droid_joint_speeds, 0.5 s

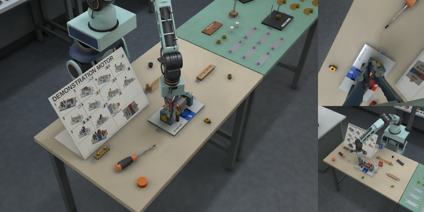R joints -3 52 -29 89 32 47 4, 559 -156 88, 0 0 -100, -68 -73 0, 8. Torso joints 413. Base. Camera 1245 -1118 1301, -44 56 -71, 79 62 0

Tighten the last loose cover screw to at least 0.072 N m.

[-0.28, 0.16, -0.45, 0.02, 0.49, 0.17, 1.90, 1.00, -0.001, 0.000, 0.000, 0.000]
